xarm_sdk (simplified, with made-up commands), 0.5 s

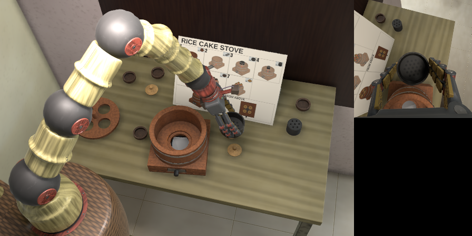R 620 -271 999, 18 -37 -91, -83 -55 5, 88. Base. Camera -135 -641 2368, 41 34 -85, 53 -84 -8
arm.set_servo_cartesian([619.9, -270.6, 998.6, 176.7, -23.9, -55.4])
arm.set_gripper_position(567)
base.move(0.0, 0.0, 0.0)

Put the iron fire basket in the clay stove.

arm.set_servo_cartesian([563.8, -157.1, 1007.9, 176.4, -23.7, -45.6])
arm.set_gripper_position(519)
base.move(0.0, 0.2, 0.0)
